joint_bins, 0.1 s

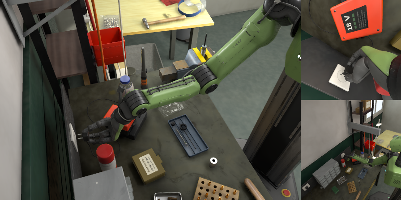R joints 35 13 67 -59 -164, 729 -345 892, 93 -32 -16, -14 7 -99, 32, tips 15 21 124, 24 65 126, 6 72 125, -10 43 56. Torso joints 705. Camera 852 206 1678, -38 -54 -75, -81 58 0

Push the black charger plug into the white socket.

132 128 124 125 124 45 128 128 128 128 128 128 128 128 128 128 128 128 128
